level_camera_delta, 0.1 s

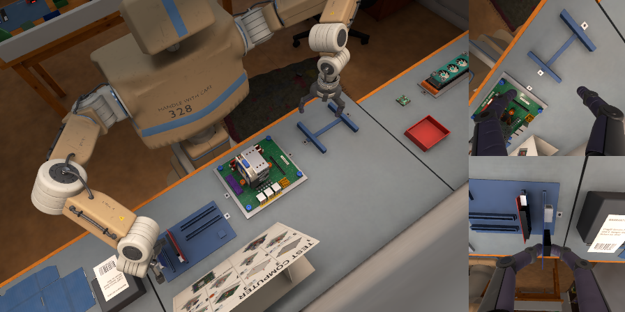R -329 929 187, -19 94 28, -84 0 -55, 6, tips 0 -12 145, 0 10 146. L 214 875 620, 0 100 1, 98 0 -20, 101, tips 0 59 146, 0 -59 146. Base. Camera 1866, -7 88 47, 100 8 0

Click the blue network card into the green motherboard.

R500475501500500500494t500537474i500451456 L500500500500500500501t500500500 B500500500
